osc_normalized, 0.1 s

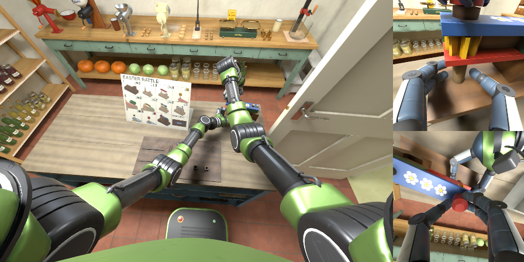R 743 -166 182, 0 0 -100, -32 95 0, 19, tips 0 -18 144, 12 16 145, -12 19 146. L 736 -161 77, 85 -40 -34, -43 -91 -1, 39, tips 0 29 144, 12 -27 146, -12 -27 146. Base. Camera 106 3 820, 54 3 -84, 6 -100 0

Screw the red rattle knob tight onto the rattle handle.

[0.000, 0.000, 0.000, 0.000, 0.000, 0.000, 0.94, 0.000, 0.000, 0.000, 0.000, 0.000, 0.000, 0.000, 0.000, 0.000, 0.000, 0.000, 0.000, 0.000, 0.000, 0.000, 0.31, 0.000, 0.003, 0.006, 0.000, 0.000, 0.000, 0.000, -0.003, 0.007, 0.000, 0.000, 0.000]
